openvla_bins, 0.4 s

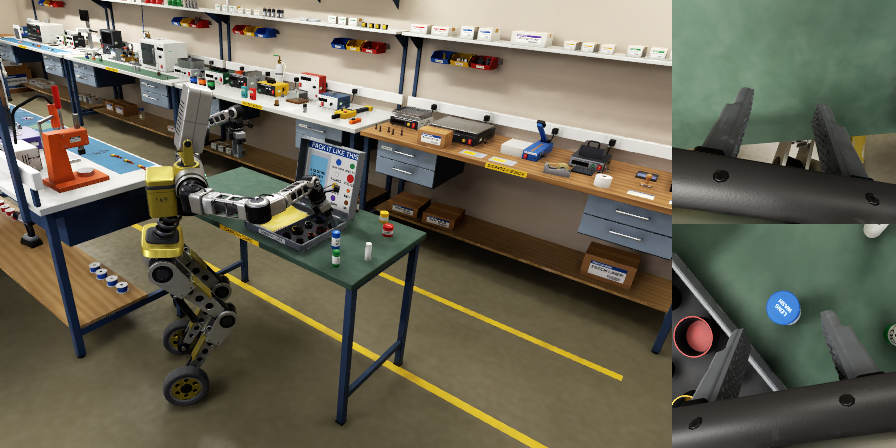R -22 -11 2023, 39 73 57, 40 42 -81, 61. L -487 -346 2381, -5 89 44, 55 40 -74, 51. Base. Camera 1019, 5 -90 -44

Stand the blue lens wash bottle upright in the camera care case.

132 139 137 128 128 128 141 128 128 128 128 128 128 117 128 128 128
